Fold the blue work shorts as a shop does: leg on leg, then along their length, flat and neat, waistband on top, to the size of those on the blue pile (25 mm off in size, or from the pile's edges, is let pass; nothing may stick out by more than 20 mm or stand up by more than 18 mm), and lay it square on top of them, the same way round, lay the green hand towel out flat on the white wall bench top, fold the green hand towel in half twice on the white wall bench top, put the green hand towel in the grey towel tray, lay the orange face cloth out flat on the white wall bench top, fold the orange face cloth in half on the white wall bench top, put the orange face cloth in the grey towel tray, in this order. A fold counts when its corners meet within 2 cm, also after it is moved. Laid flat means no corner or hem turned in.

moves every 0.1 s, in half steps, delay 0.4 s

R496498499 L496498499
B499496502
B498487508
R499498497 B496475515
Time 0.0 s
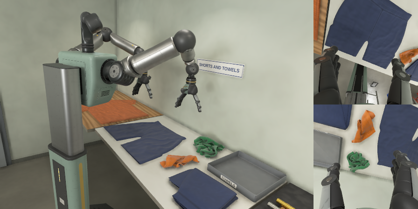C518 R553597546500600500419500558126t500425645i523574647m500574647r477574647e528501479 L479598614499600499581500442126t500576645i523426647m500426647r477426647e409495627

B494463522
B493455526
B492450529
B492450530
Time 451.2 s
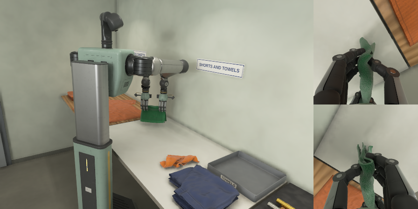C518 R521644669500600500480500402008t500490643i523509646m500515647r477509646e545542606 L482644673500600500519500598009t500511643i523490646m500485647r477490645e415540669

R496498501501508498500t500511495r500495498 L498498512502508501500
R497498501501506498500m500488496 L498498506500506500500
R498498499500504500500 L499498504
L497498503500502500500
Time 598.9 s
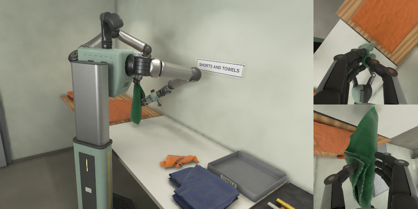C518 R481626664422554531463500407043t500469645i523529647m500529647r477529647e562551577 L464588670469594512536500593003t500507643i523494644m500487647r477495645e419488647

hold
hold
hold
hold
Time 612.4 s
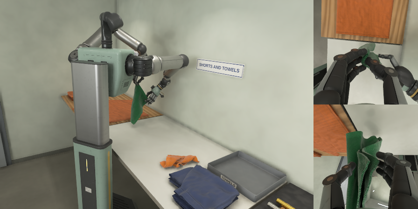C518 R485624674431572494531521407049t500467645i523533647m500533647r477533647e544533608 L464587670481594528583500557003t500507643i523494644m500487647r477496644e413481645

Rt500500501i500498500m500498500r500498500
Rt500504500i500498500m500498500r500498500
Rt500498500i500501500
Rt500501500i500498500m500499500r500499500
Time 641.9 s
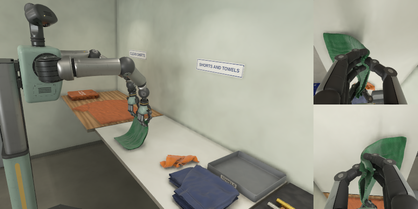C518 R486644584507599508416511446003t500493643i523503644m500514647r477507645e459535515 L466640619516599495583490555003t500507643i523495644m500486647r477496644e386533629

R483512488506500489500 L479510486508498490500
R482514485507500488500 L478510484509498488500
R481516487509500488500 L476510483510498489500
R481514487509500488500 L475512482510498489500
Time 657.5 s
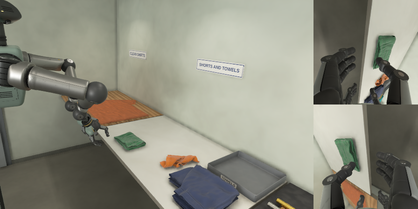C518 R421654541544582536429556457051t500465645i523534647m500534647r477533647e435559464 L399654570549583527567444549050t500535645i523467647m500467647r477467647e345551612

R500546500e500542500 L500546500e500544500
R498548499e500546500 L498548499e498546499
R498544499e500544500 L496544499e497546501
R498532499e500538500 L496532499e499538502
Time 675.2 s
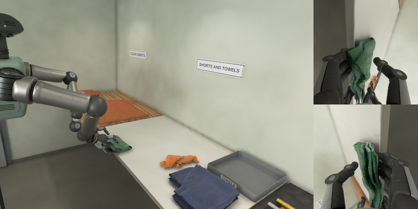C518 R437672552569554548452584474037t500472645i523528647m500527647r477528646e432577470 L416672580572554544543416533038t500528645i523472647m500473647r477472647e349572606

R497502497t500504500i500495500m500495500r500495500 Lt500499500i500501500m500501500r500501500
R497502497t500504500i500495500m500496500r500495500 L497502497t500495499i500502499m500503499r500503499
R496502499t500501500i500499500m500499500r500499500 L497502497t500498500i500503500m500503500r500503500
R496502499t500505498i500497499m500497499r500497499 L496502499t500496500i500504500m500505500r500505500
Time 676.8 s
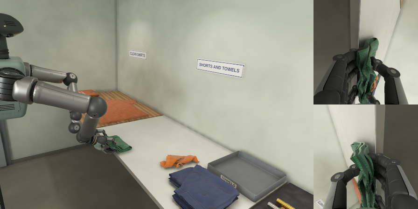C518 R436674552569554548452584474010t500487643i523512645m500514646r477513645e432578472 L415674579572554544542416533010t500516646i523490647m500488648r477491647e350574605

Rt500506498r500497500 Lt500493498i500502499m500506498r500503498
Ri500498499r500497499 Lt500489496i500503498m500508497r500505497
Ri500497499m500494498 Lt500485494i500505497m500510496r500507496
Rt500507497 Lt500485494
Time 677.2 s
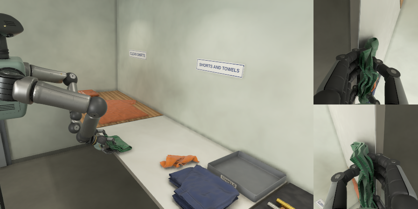C518 R436674552569554548452584474009t500487643i523511645m500514646r477512645e432578472 L415674579572554544543416533011t500518646i523494647m500490648r477496648e350574605

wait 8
R498496499 L498494499
R498490499 L500490500499500502500
R500482500499500502500 L501484503
R502476501499500504500 L501476503497500503500
R504468501496500505500 L504466501496500505500
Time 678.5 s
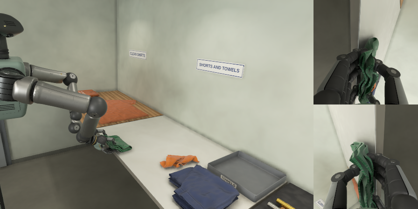C518 R436674552569554548452584474009t500487643i523511645m500514646r477511645e432578472 L415674579572554544543416533009t500517646i523496646m500490648r477497647e350574605

R505462504496500505500 L506460502496500505500
R505456504496500505500 L505456504496500505500
R505452504498500506500 L507452505496500505500
R507452505497500508500 L507452505495500507500
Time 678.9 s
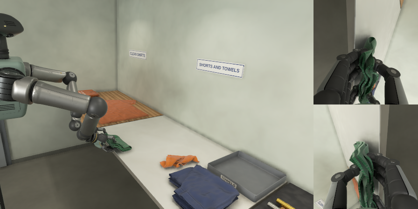C518 R437670552568556548451583473009t500487643i523511645m500514646r477511645e433578468 L415670580571556543544417534009t500517646i523496646m500490648r477497647e348573608

R506450506495500507500 L507452505495500507500
R506452506495500507500 L509452505496500505500
R508450507496500505500 L509452505496500505500
R510450508496500505500 L509450505495500507500e497500503
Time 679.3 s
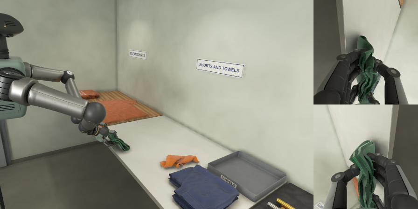C518 R438660553565560546447580471009t500487643i523511645m500514646r477512645e434580457 L417660581568560541548420537009t500516646i523496646m500490648r477497647e341572614

R508450507495502507500 L509450505495500507500
R508448507495502507500 L511450506495500507500
R508448507495500507500 L509452505495498507500
R510448508495500507500e489512549 L509450505495498507500
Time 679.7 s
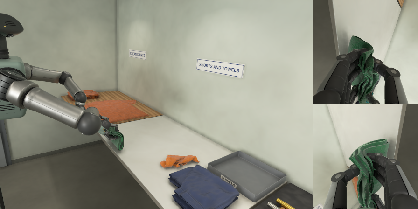C518 R441650554562565544443576468009t500487643i523511645m500514646r477512645e430589449 L419650582565565539552424539009t500516646i523496646m500490648r477497647e335575618

R508452507496500505500e513470552 L509452505497500508500e513458498
R508452507496500505500e544410544 L508456507498500506500e515444499
R509460503494502504500e550388533 L507462505496500505500m500511496e513444500
R511466500494502504500e534410523 L506466502496500505500e509454499
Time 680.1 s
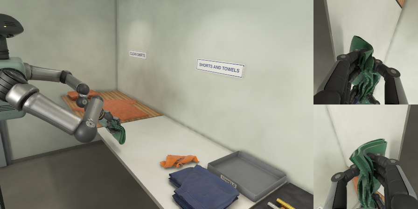C518 R443640556558570542439571466009t500488643i523511645m500514646r477512645e424600452 L421640584562570536556429542009t500516645i523496646m500490648r477497647e336572618

R504472499e520436516 L503470503498500506500e507464498
R502480501497500503500e512458509 L502480501e508472496
R500486500e507472505 L502488501e505478498
R498492499499500502500e504486501 L500494500e503488499
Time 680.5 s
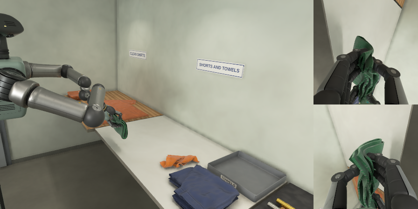C518 R445630557555573540436568463009t500488643i523511645m500514647r477512645e433581462 L424630585558574534559433544009t500516645i523496646m500489648r477497647e339559618

hold
hold
hold
hold
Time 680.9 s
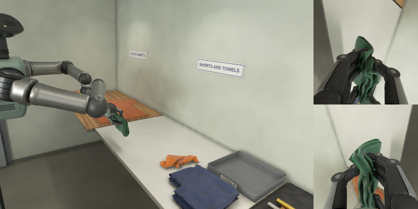C518 R446628557554575539435566463009t500488643i523511645m500514647r477512645e434575463 L424628586557575534560434544009t500516645i523496647m500489648r477497647e340555617

R498494499 L496496499
R498484499e500488500 L496484499e497488501
R498466499e500470500 L498466499e497470501
R496452499e500458500 L498452499e497458501
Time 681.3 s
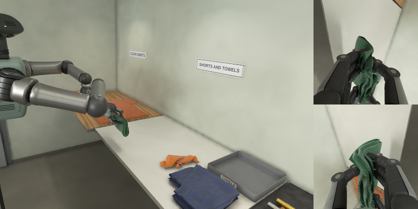C518 R446628557554575539435566462009t500488643i523511645m500514647r477512645e435574463 L425628586557575534560434544009t500516645i523496647m500489648r477497647e341554617

R496448499e499454502 L496450499e499456502
R496450499e499454502 L496450499e499454502
R496460499e500460500 L498458499e500460500
R496476499e499474497 L498474499e500474500
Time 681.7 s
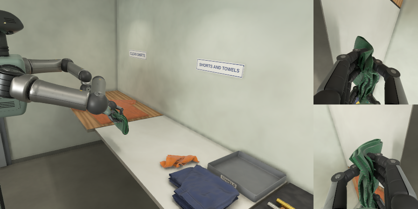C518 R446623558554575539435566462009t500488643i523511645m500514647r477512645e435571463 L425623586557575534560434544009t500516645i523496647m500489648r477497647e340551617

R498490499
hold
hold
hold
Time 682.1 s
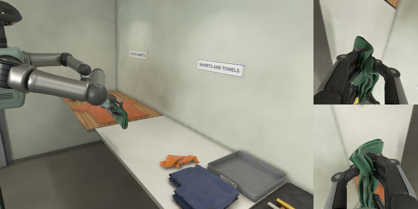C518 R446613558554575539435566462009t500488643i523511645m500514647r477512645e435561464 L424613586557575534560434544009t500516645i523496647m500489648r477497647e340541617

hold
hold
hold
hold
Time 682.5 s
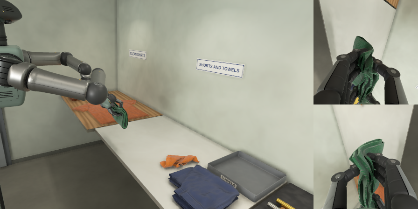C518 R446613558554575539435566462009t500488643i523511645m500514647r477512645e435559463 L425613586557575534560434544009t500516645i523496647m500489648r477497647e340539617

hold
hold
hold
hold
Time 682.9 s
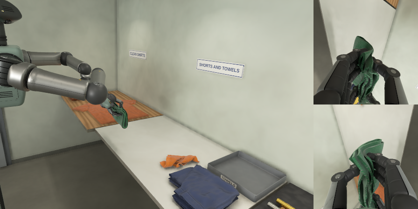C518 R446613558554575539435566462009t500488643i523511645m500514647r477512645e435559463 L424613586557575534560434544009t500516645i523496647m500489648r477497647e340539617

hold
hold
hold
B503497499
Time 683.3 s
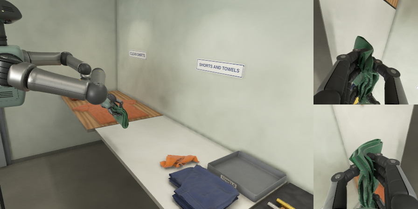C518 R446613558554575539435566462009t500488643i523511645m500514647r477512645e435559463 L424613586557575534560434544009t500516645i523496647m500489648r477497647e340539617

B508494498
B513490497
B518486496
R503500497 B522482495
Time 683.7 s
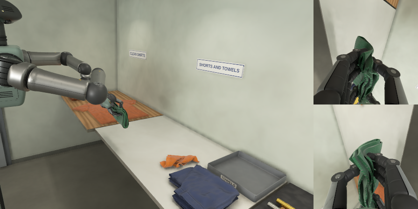C518 R446613558554575539435566462009t500488643i523511645m500514647r477512645e435559463 L425613586557575534560434544009t500516645i523496647m500489648r477497647e340539617

B526479494
L499498496 B529476494
B533473493
B537470492
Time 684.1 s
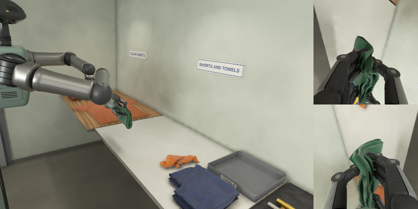C518 R454613556554575538435566463009t500488643i523511645m500514647r477512645e441559462 L433613584558575533561434544009t500516645i523496647m500489648r477497647e348539617

B540467490
B542465490
B546462489
B549461489
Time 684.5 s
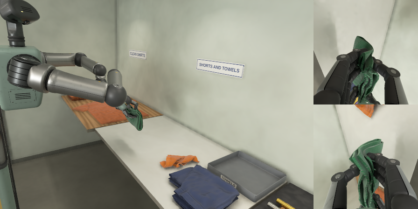C518 R476612550555575537434566465009t500488643i523511645m500514647r477512645e462559456 L455612578558575532562434542009t500516645i523496647m500489648r477497647e373539613

B551460489
B552458488
B553456488
B553457488
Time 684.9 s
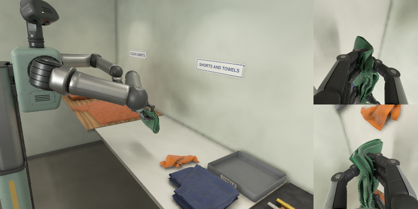C518 R500613542556575535433566467009t500488643i523511645m500514647r477512645e479559450 L480613572559575530563434541009t500516645i523496647m500489648r477497647e395539609

B553456488
B553456487
B553457488
B554457488
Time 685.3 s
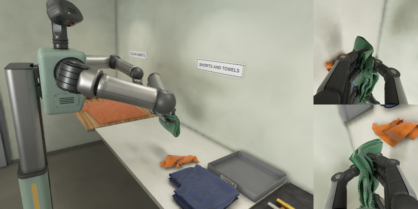C518 R531613532557575533431566469009t500488643i523511645m500514647r477512645e507559441 L513613562560575528564434538009t500516645i523496647m500489648r477497647e428539603

B551458488
B550459488
B548461489
B546462490
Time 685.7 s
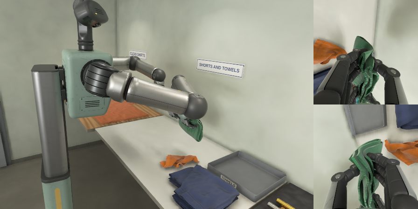C518 R567613518559575531430566472009t500488643i523511645m500514647r477512645e543559427 L550613549561575526566434535009t500516645i523496647m500489648r477497647e471539593

B543464490
B539468491
B537471491
B534473492
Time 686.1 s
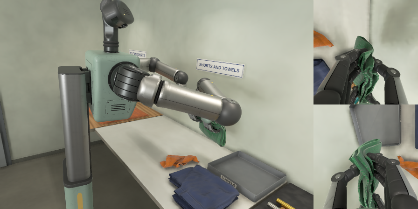C518 R596613506560575529429566474009t500488643i523511645m500514647r477512645e568559415 L580613538562575524567434533009t500516645i523496647m500489648r477497647e503539584

B530475493
B526479495
B522482495
B517486496
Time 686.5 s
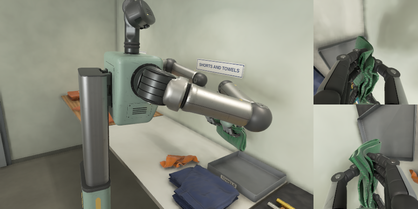C518 R615613497560575527429566476009t500488643i523511645m500514647r477512645e583559408 L600613529563575522568434531009t500516645i523496647m500489648r477497647e521539578

B513490497
B509493498
B504497499
hold
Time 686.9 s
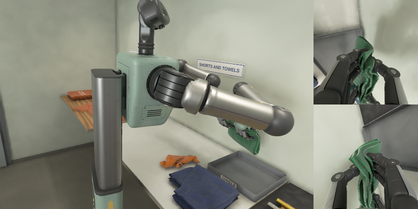C518 R629613490561575526428566477009t500488643i523511645m500514647r477512645e597559401 L615613522563575521569434530009t500516645i523496647m500489648r477497647e538539572

hold
hold
hold
hold
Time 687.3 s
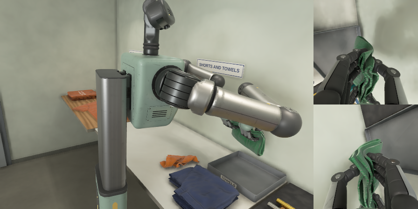C518 R633613488561575526428566478009t500488643i523511645m500514647r477512645e601559399 L619613520563575521569434530009t500516645i523496647m500489648r477497647e544539570

hold
hold
hold
hold
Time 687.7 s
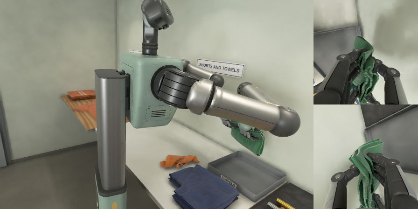C518 R633613489561575526428566478009t500488643i523511645m500514647r477512645e601559399 L618613521563575521569434530009t500516645i523496647m500489648r477497647e543539570

hold
hold
hold
hold
